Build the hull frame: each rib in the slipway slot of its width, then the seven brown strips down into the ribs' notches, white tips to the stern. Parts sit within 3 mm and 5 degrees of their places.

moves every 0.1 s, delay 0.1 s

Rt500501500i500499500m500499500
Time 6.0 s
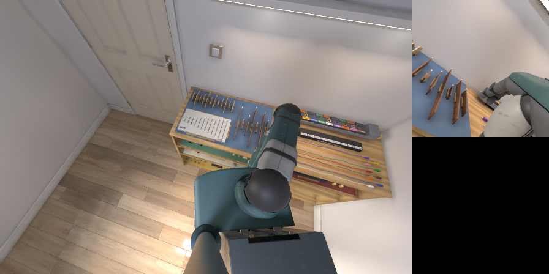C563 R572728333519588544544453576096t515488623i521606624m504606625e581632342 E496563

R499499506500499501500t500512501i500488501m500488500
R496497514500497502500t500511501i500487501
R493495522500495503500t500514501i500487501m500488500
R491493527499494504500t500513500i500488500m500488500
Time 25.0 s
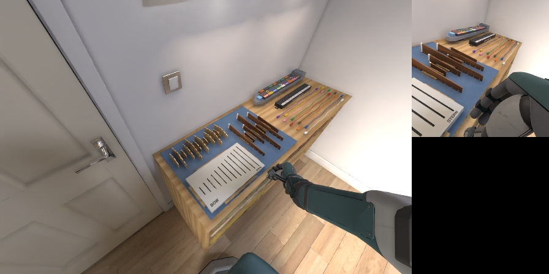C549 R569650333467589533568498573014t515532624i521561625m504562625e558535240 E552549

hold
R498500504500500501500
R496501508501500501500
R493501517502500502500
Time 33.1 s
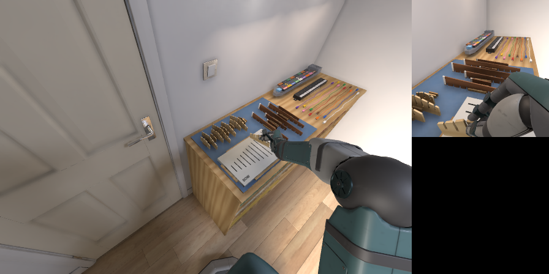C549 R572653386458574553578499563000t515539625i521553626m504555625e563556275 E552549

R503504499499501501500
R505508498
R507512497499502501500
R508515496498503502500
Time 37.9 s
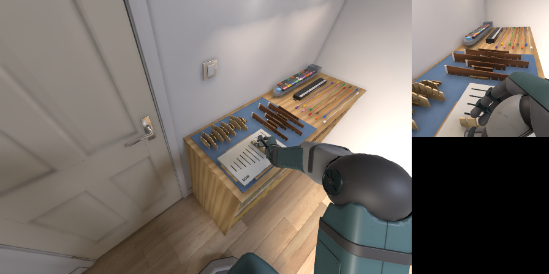C549 R561660383452570553578506563014t515532624i521562625m504561625e559558278 E552549

R437501511504494507500
R437502511504494507500
R439503514504494507500
R443503517504495507500
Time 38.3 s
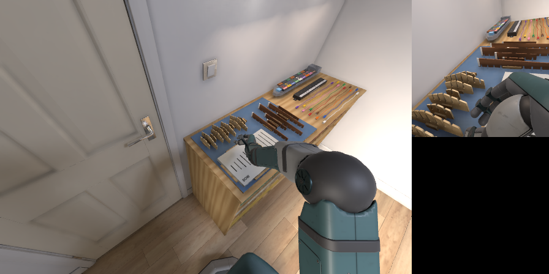C549 R535660388441562552571510569014t515532624i521562625m504561625e550561281 E552549

R453504520503496505500
R465505521502497503500
R477505518501498502500
R485504514
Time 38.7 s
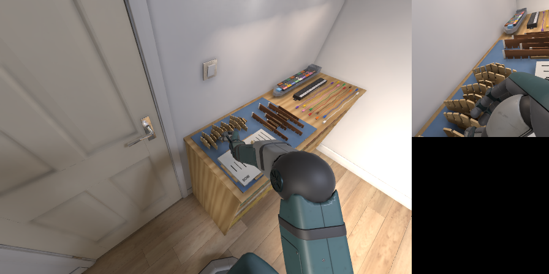C549 R519662396435557550567512573014t515532624i521562625m504561625e543568286 E552549

R493502508
R498501502500500500500
hold
hold
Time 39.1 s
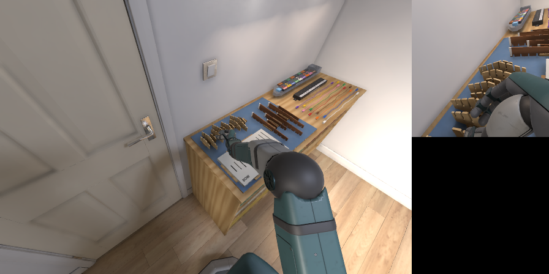C549 R517663398435557550567512573014t515532624i521562625m504561625e543570287 E552549

R501499500 B501500501
B507500500
B519500500
B533500499
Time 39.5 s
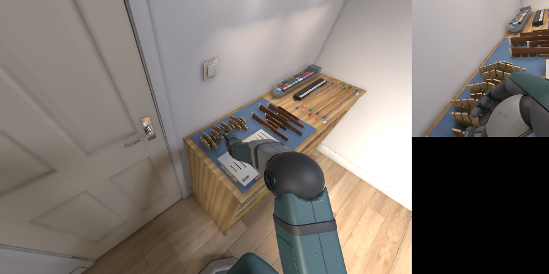C549 R518662398435557550567512573014t515532624i521562625m504561625e543570287 E552549

B546500498
B555500497
B562500497
B565500497
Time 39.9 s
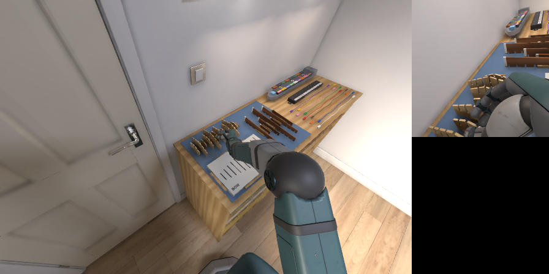C549 R518663398435557550567512573014t515532624i521562625m504561625e543570287 E552549

B566500497
B562500497
B555500498
B546500498
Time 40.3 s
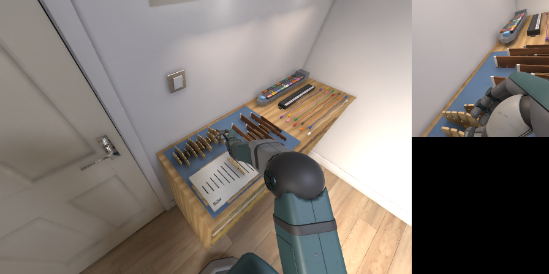C549 R518663398435557550567512573014t515532624i521562625m504561625e540570285 E552549

B534500499
B520500499
hold
hold
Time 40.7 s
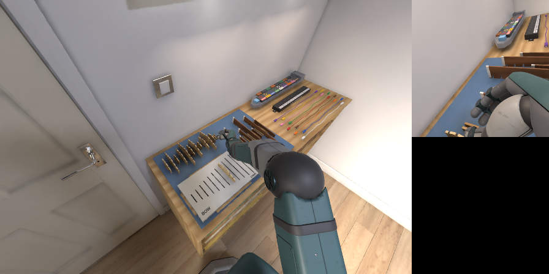C549 R517663398435557550567512573014t515532624i521562625m504561625e542570287 E552549

hold
hold
hold
hold
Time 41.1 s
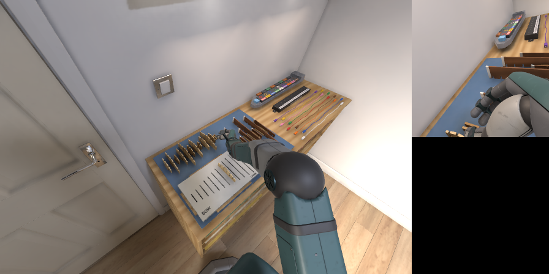C549 R518663398435557550567512573014t515532624i521562625m504561625e543570287 E552549

R497504501
R494509504500499500500
R490515507
R489518508500499500500
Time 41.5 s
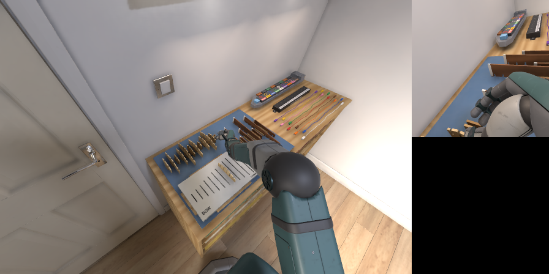C549 R515666399434557549566512574014t515532624i521562625m504561625e542573289 E552549

R490518509500499500500
R492514508
R494510506
R498506504500500501500t500504500i500496500m500495500
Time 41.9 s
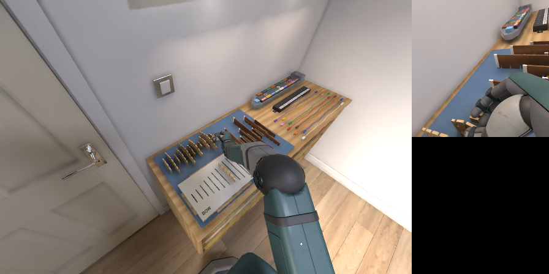C549 R512672402433557548565512575014t515532624i521562625m504561625e540579292 E552549

R499503502
R499501500t500504500i500495500
Rt500504500i500495500m501495500
R499500500i500495500m500495500
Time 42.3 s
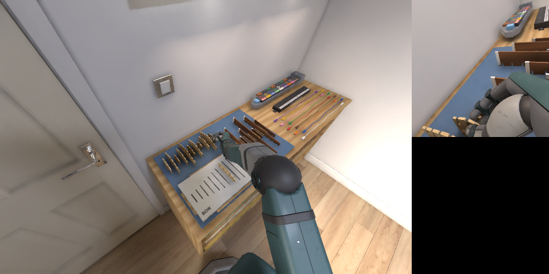C549 R511673403433556548565513575005t515536624i521557625m504556625e540581293 E552549

R499501500t500504500i500495500m500495500
Rt500501500i500497500m500499500
Rt501505498i499498499m500499499
Rt501509497i499496498m501498498
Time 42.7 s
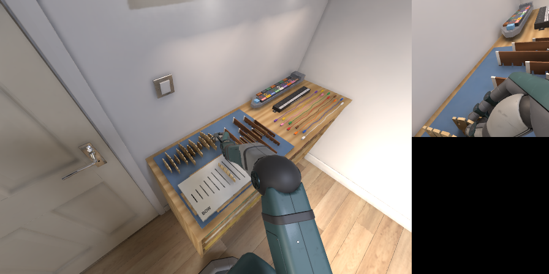C549 R511673403433556548565513575002t515537625i521554626m504554626e539581293 E552549

R499500500
R499496500i500495498m500496498
R500492499
R501484497
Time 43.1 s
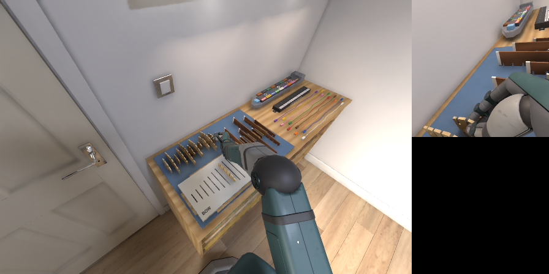C549 R511672403433556548565513575001t515538624i521554625m504554625e539580292 E552549

R504476494
R510467491500501499500
R516464488500501498500
R528469487499502497500
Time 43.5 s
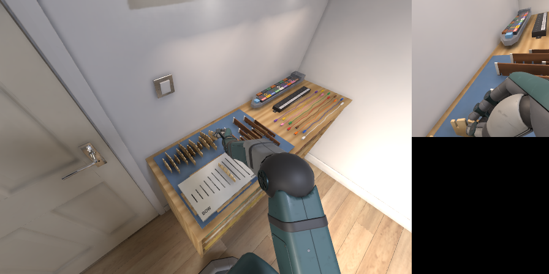C549 R515660400434557549566512574000t515538624i521554625m504554625e542570287 E552549

R539478487498503495500
R547489489497504494500
R550495490497504494500
R552499491497504494500
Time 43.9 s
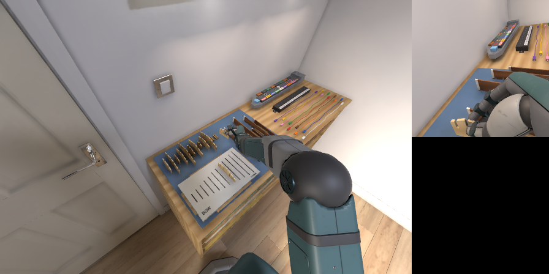C549 R533654395441563550570509571000t515538624i521554625m504553625e549562282 E552549

R552499491498504493500
R552499491498504493500
R552499491497504494500
R552499491497504494500
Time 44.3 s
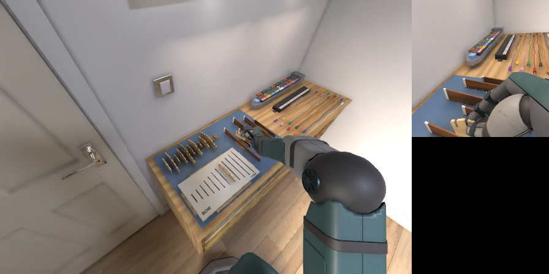C549 R554654392450570551575505566000t515538624i521554625m504553625e556559279 E552549

R551499491498504494500
R546500492498503494500
R538500493498503495500
R528499495
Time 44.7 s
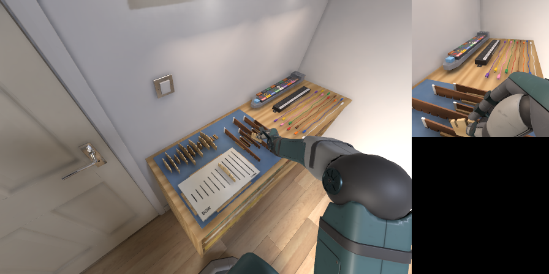C549 R571654389457575551577501563000t515538624i521554625m504553625e562558278 E552549

R519500496499501498500
R511500498t499508497m501497499
R504500499500500499500
hold
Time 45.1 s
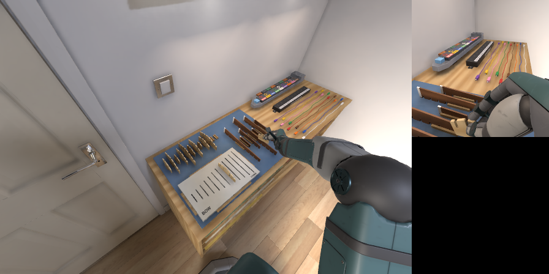C549 R578654388460576551579499562000t515539624i521554625m504554625e565558277 E552549

hold
hold
B495500499
B486500499
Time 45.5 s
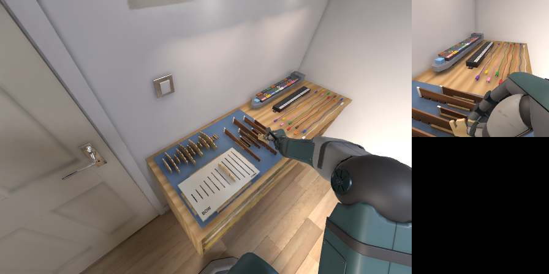C549 R578654388461576551578499562000t515539624i521554625m504554626e565558277 E552549

R499499500 B475500500
B465500501
B456500501
Rt500507498m500496498 B448500501
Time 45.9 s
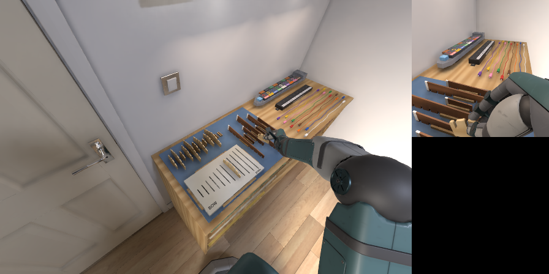C549 R578654388460576551578499562000t515539624i521554625m504554626e564558277 E552549

B441500501
B436500500
B431500500
B429500500
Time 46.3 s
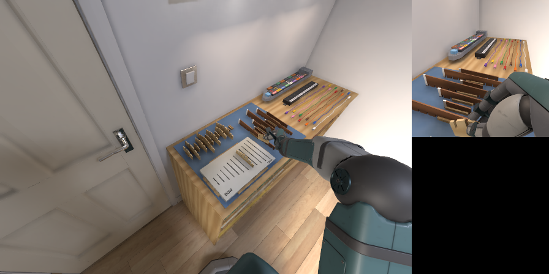C549 R578654388460576551578499562000t515539624i521554625m504554625e565558277 E552549

B428500501
B429500500
B430500500
B434500500
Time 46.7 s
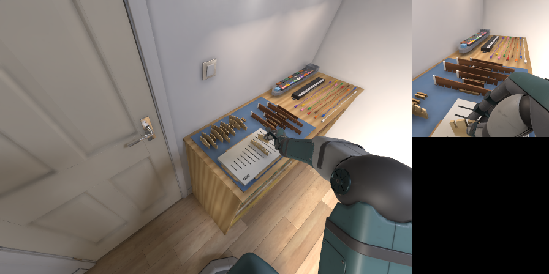C549 R578654388460576551578499562000t515539624i521554625m504554625e565558277 E552549

B439500500
B446500500
B453500500
B463500501
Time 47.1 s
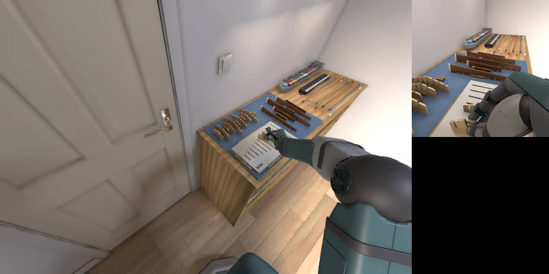C549 R578654388461576551579499562000t515539624i521554625m504554625e567558279 E552549

B472500500
B482500500
hold
R500500500
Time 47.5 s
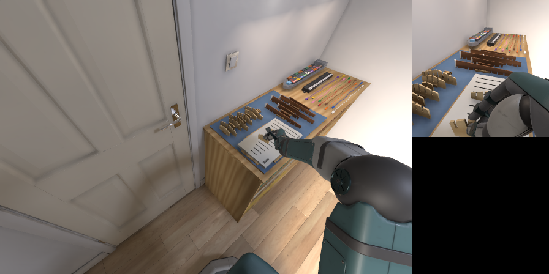C549 R578654388461576551579499562000t515539624i521554625m504554625e565558277 E552549

hold
hold
hold
hold
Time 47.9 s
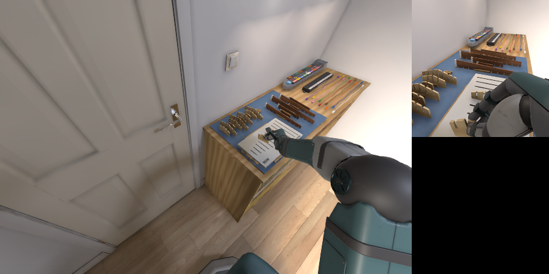C549 R578654388460576551578499562000t515539624i521554625m504554625e565558277 E552549

hold
R500504500
R500510499
R501516499500500499500
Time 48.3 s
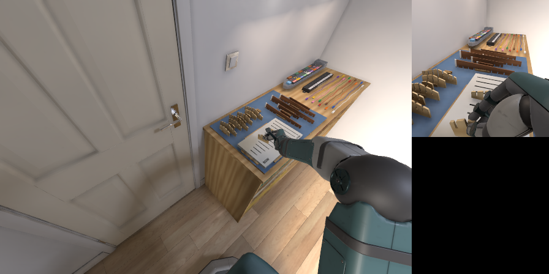C549 R578656388460576551578499562000t515539624i521554625m504554625e565559278 E552549

R502519499t501507498
R501518500
R501516500
R500511500
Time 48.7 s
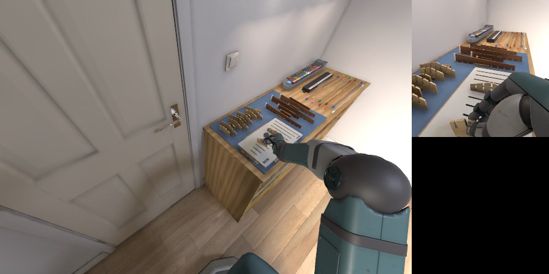C549 R578663388461577551578498562000t515539624i521554625m504554625e566562281 E552549

R500508499
R500505499
R501505499
R501504498
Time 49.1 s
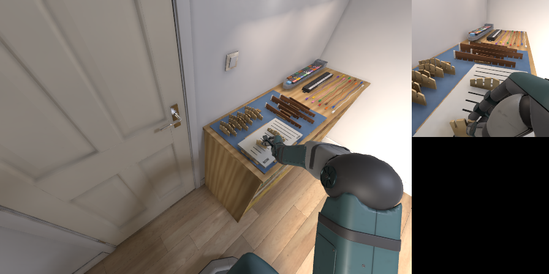C549 R578666388461577551578498562000t515539624i521554625m504554625e566564282 E552549

R500502497
R500501496
R500501496500500499500
R500501496
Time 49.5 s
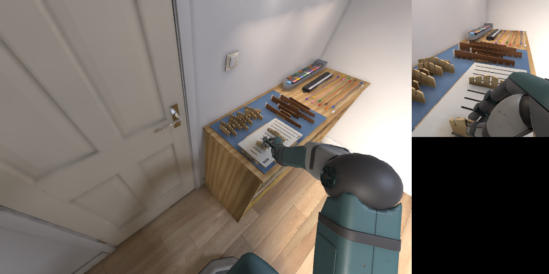C549 R578667386461577551578498562000t515539624i521553625m504554625e566564282 E552549

R500502497
hold
hold
hold
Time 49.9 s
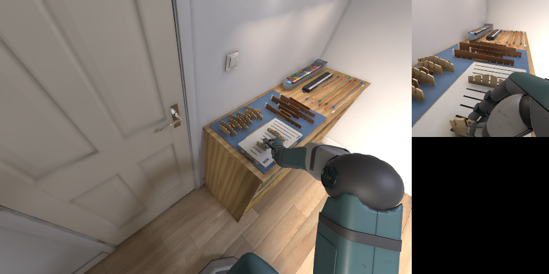C549 R578667386461577551578498562000t515538624i521553625m504554625e566564282 E552549

R497502503500500501500
R496504506501500501500
R497505505
R499504502
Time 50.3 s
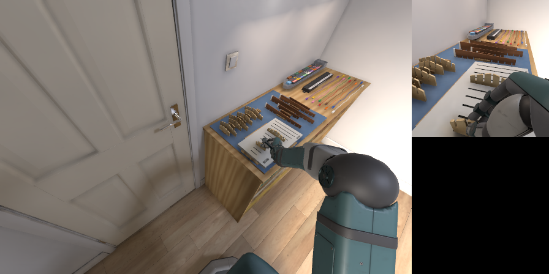C549 R577669387461576552578498562000t515538624i521553625m504554625e566565283 E552549

R501503499
R501505499
R502506498499500499500
R502506498
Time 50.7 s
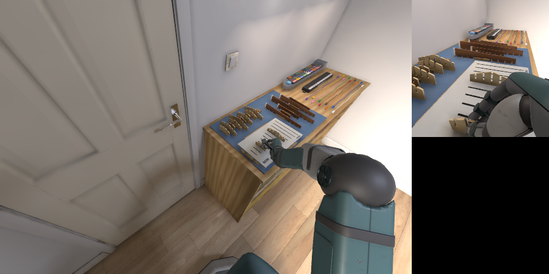C549 R578670387461576551578498562000t515538624i521553625m504554625e566566284 E552549

R502504499
hold
hold
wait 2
R501501500
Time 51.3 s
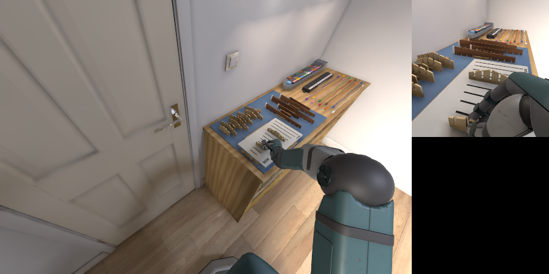C549 R578671386461577551578498562000t515538624i521553625m504554625e566566284 E552549

hold
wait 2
Rt500504499i500498499m500498499
R500500499t499500500i500499500m500499500
R500499499t500498500i500502500m500502500
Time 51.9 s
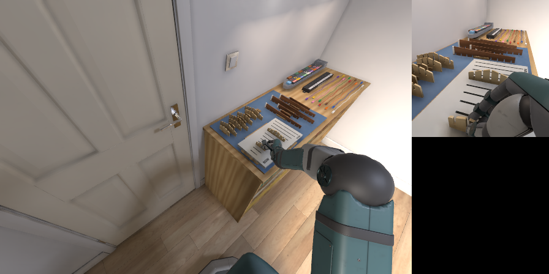C549 R578671387461577551578498562000t515538624i521553625m504554625e567566284 E552549

Rt500497500i500503500m500503500
R501496500
R502491499t500499500
R502483497i500502500m500502500
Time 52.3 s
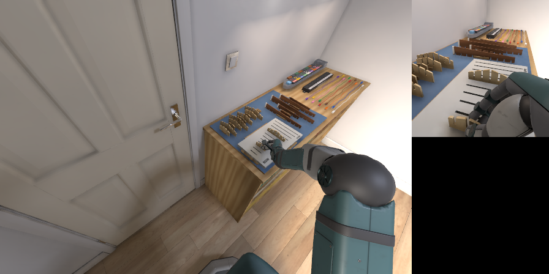C549 R579670386461577551578498562006t515535624i521556625m504556625e566565283 E552549

R501478498t500497500i500505500m500505500
R494478509500500501500
R486481524501499503500
R477490536502499505500
